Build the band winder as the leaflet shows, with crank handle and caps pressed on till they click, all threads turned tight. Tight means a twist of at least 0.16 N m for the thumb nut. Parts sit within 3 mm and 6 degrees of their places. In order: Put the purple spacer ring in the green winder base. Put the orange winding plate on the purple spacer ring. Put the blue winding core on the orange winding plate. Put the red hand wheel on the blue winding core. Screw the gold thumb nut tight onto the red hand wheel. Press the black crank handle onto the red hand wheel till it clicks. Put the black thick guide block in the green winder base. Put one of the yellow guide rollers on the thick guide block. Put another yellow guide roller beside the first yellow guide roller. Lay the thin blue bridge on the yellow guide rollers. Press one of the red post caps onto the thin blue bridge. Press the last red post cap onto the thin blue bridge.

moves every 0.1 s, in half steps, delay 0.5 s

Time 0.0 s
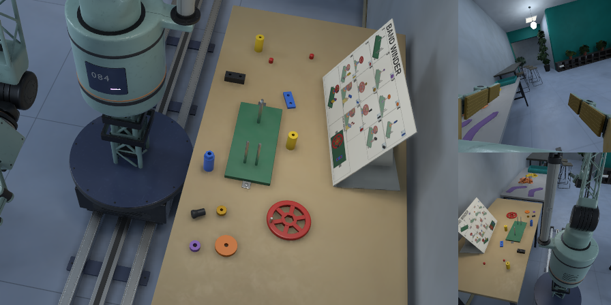C554 R381746374479518404412538527176e404615476

hold
R502502499
R506504499501498497500
R515510499504496494500
R527518500505496491500
R540524500507494488500
R552532502510492484500
R560536504513488480500
R569544509517486476500
R576550514521486474500
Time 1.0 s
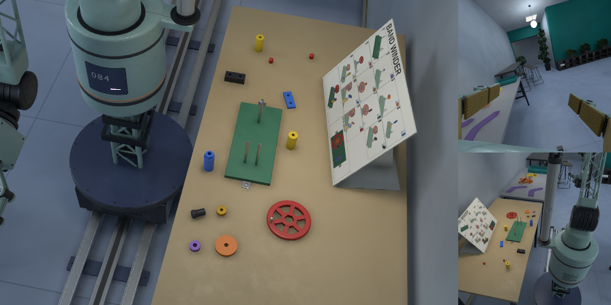C554 R383748374481520404412540526176e405615476

R584554522523486473500
R589558528527486473500
R592560538531488472500
R595562549533488473500
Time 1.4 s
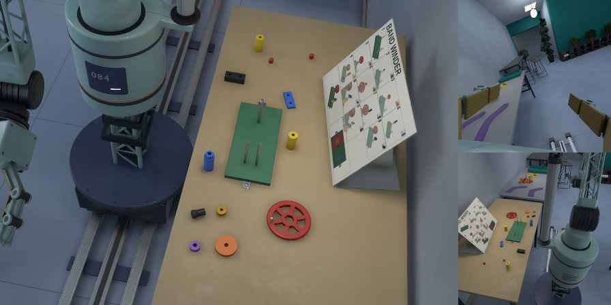C554 R395755374490529405416549524176e409614476

R592566557537488475500
R586564567540490476500
R581562576543492479500
R572562585545494483500
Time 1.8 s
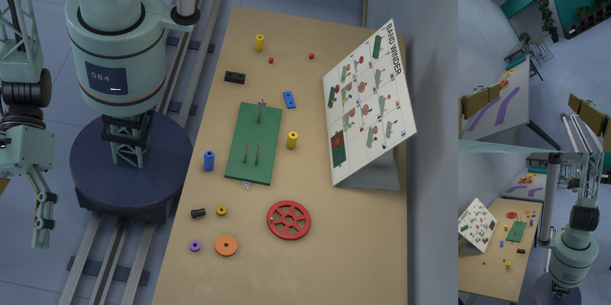C554 R412767379504544411425561527176e414613476

R564560591544496485500
R550554594544498490500
R538550597544500494500
R525544597544502499500
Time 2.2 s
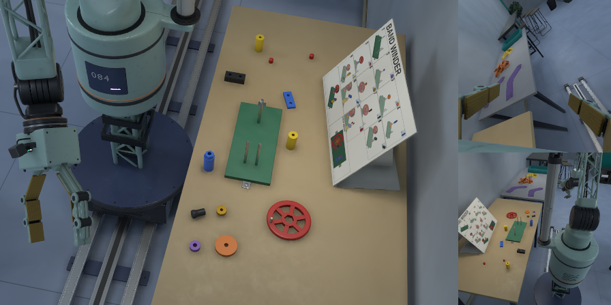C554 R429779390516561422434565537176e418612477

R513540596542504504500
R502532590538506510500
R492526584535506512500
R483520575531508514500
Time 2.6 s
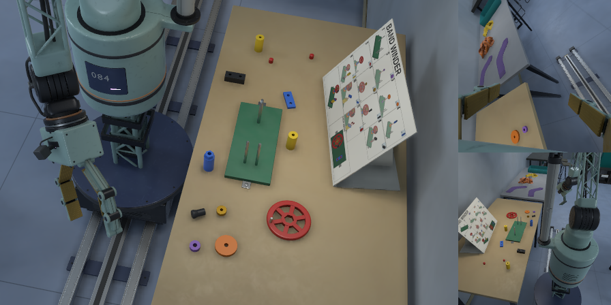C554 R444793411524580446440556557176e426609480

R473516569527510518500
R472512560523510520500
R468508553519508520500
R465504543514508520500
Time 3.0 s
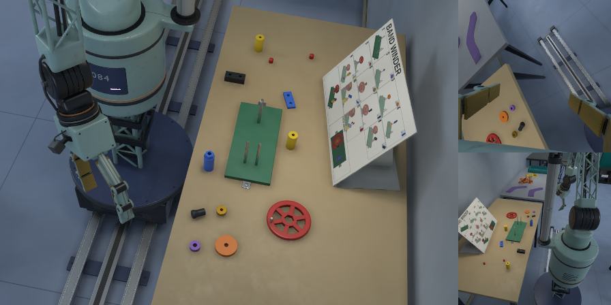C554 R446800431519593468441537572176e431606484

R467502538512508521500
R467498529510508520500
R470496521506508517500
R476494514503506516500
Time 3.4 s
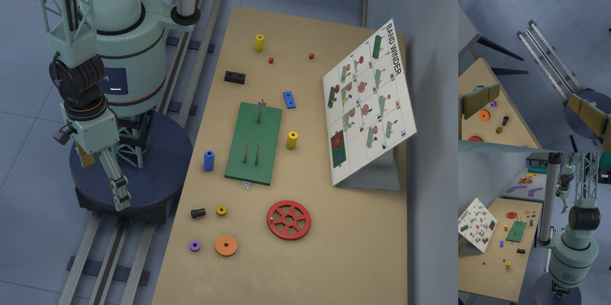C554 R440802444506598483444517581176e435604486

R480494510503504514500
R484496508503504510500
R489498505501502506500
R496498502
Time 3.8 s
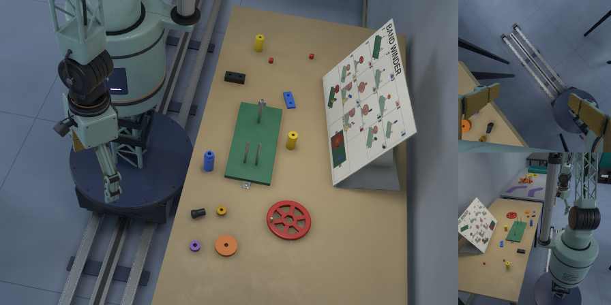C554 R433802451493599490447505585176e438603488

hold
R498500501501500502500
hold
hold
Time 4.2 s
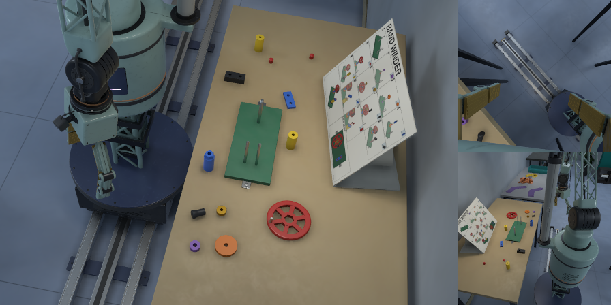C554 R429801453485598492450500587176e440603488

R495498498498502505460
R489496492494502510460
R483492488491502518460
R475490485487502524460
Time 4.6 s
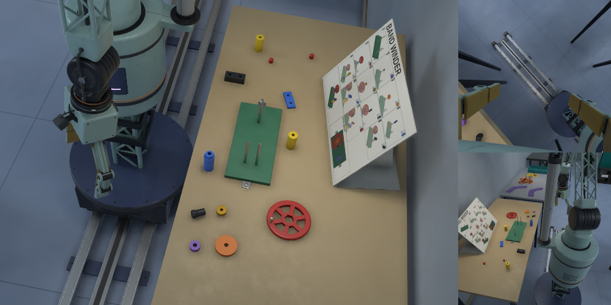C554 R429801454483598492450499586176e440603488

R473488480484504528460
R469486477483504533460
R468484475482504536460
R468484475480504536460
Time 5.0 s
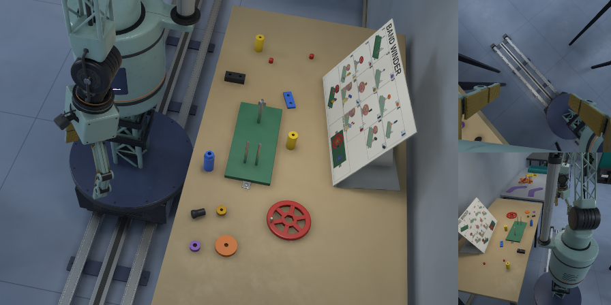C554 R427800453479597489451499587167e443603488

R464484475481504538460
R466486476481504538465
R467486478483504537500
R466486481483504537500
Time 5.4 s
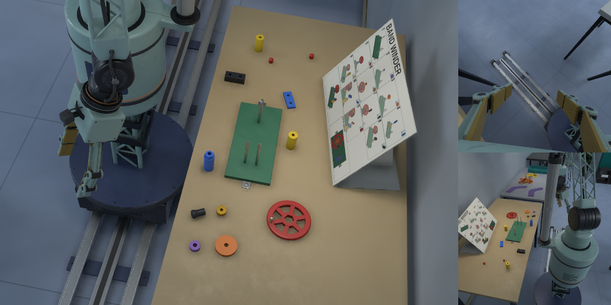C554 R421798448460589480453499588110e452607485

R474488484486502531500
R483492488490502525500
R488494494
R496498497497500508500
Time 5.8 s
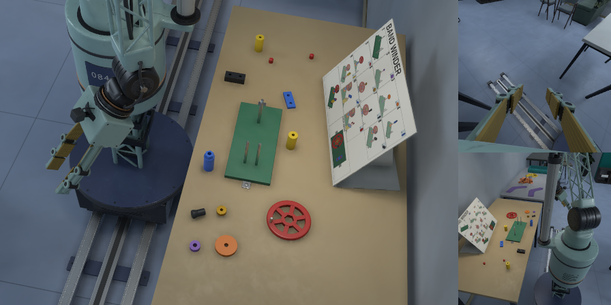C554 R414795443440574470456500590053e464616476

hold
hold
hold
R498500501
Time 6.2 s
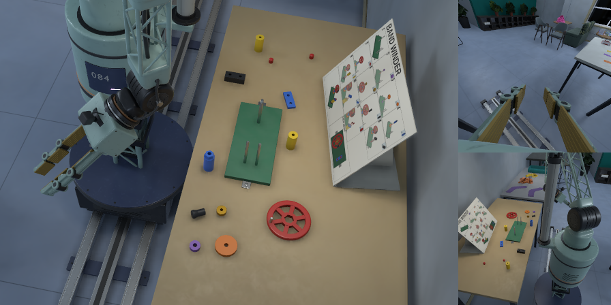C554 R409792440427559466458500591053e471625469

hold
R496502502
hold
hold
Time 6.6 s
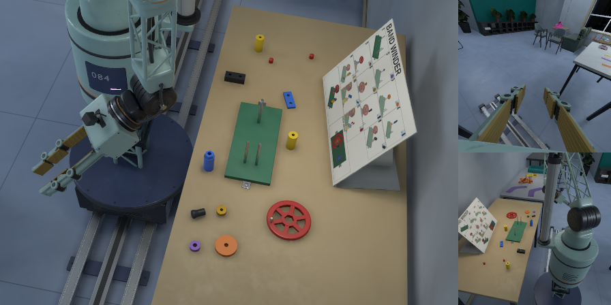C554 R409792440426557465457500591053e472626468

hold
R514504497500498500500
R533508495500492500500
R561516493500486500500
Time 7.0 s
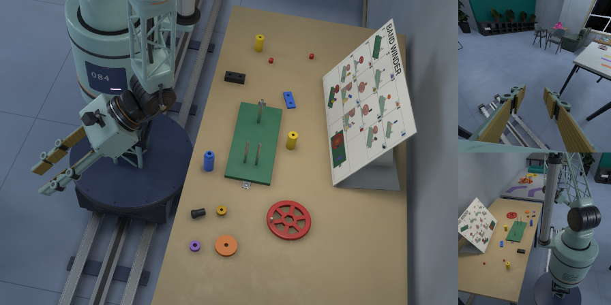C554 R409792440426557465458500591053e472626468

R580522490500480500500
R596526487500476500500
R599528488500476500500
R600528487501476497500
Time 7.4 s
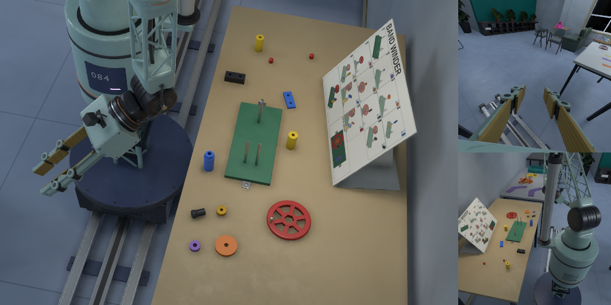C554 R412793439426557464455500589053e475627468

R602528486501474497500
R599528485501474497500
R602528486501474497500
R600528487501474497500
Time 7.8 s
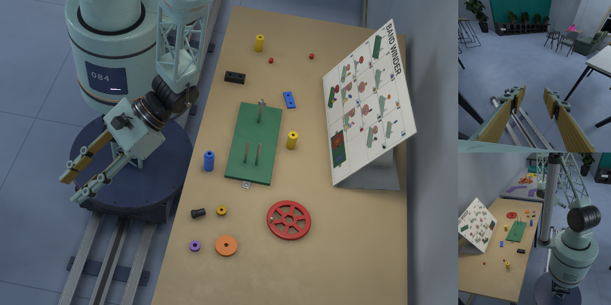C554 R431798437433556452442499581053e492633470

R600528487501472497500
R601528484501472497500
R602528486501474497500
R602526486501474497500
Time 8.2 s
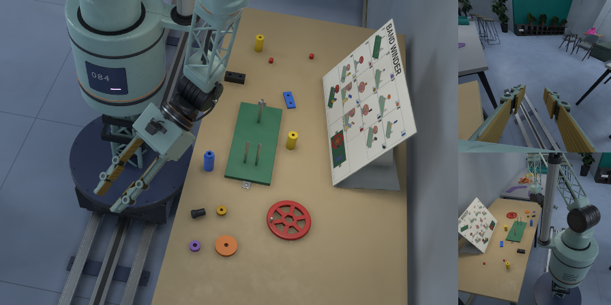C554 R452805435442557441428499570053e508639475

R600528487501472497500
R596526487501474497500
R590524488501476497500
R568518489501480497500
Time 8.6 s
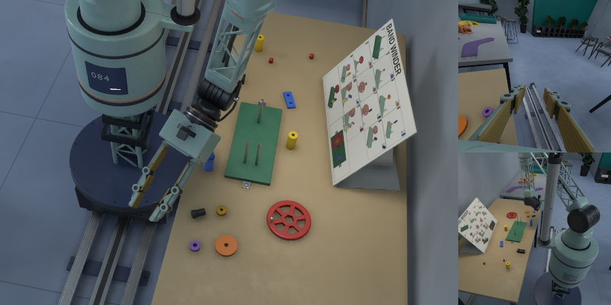C554 R474810432454557432417499556053e522645480

R543512492501486497500
R521504497
hold
R499500498499498498500
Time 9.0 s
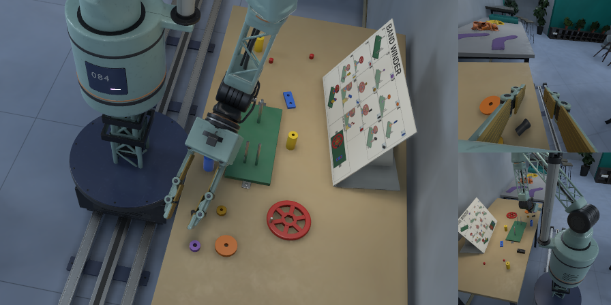C554 R493815430465557426409499542053e529649484

hold
hold
hold
R499510489
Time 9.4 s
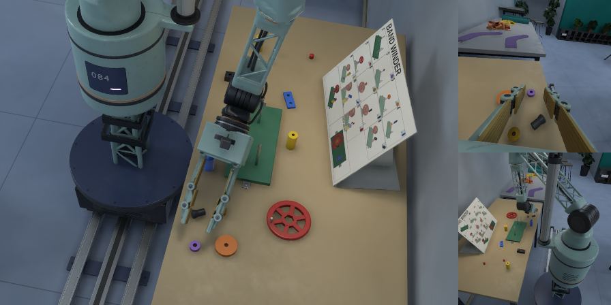C554 R501818429471557424406499535053e534651486

R498520479
R496534464500498500500
R495542458
R494538465
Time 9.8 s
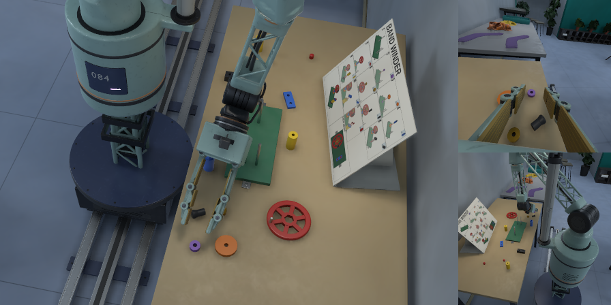C554 R501818429471557423406500535053e533652486

R495524480
R497508493501498497500
hold
R500500500
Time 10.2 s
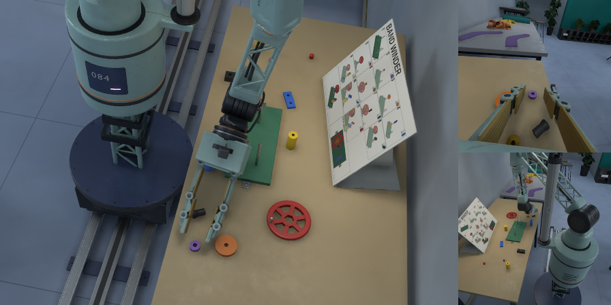C554 R500824422472557423406499534053e532658479

R501500502500500500500
R500500500
hold
hold
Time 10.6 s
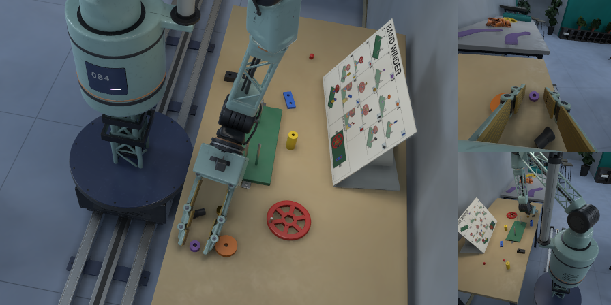C554 R499827419472558423406500534053e531661476

hold
hold
R502500499
hold
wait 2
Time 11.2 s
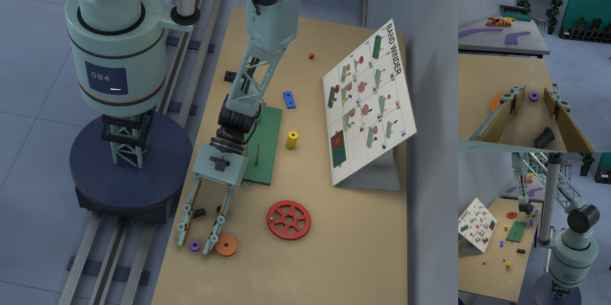C554 R499827419472558423406500534053e531661476

R500500500500500500460
R500500500500500500460
R500500500500500500460
R500500500500500500460
R500500500500500500469
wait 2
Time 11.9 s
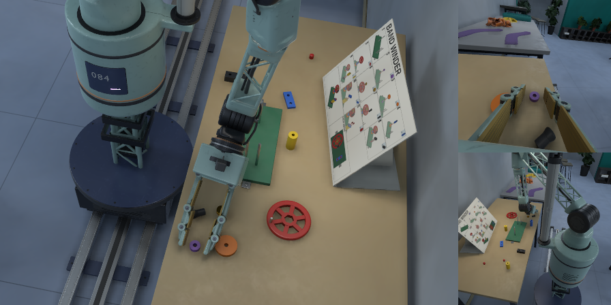C554 R500827419472558423406500534050e531661476

hold
hold
hold
R500486500
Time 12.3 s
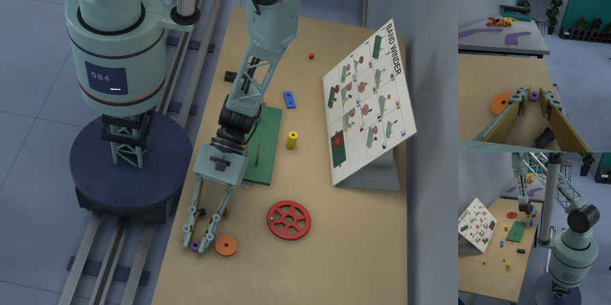C554 R500827419472558423406500534026e531661476

R499472498
R492452484
R487442464
R481440447
R478448442
R481464451
R490478469
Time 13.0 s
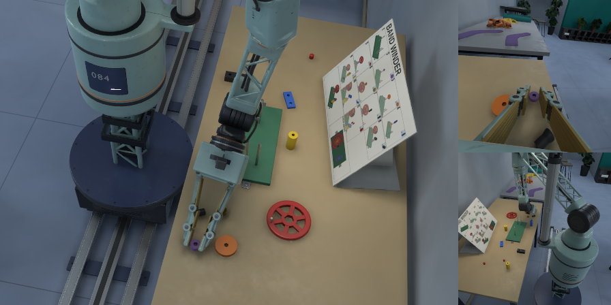C554 R500823419473558423406500534026e528655477

R496490487
hold
hold
hold
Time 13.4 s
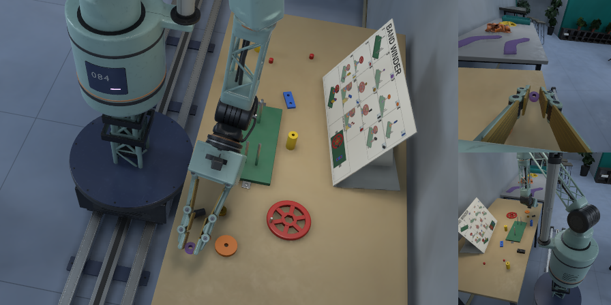C554 R495812408472558424406500534026e515644476

hold
B501500502
B503500505
B505500508
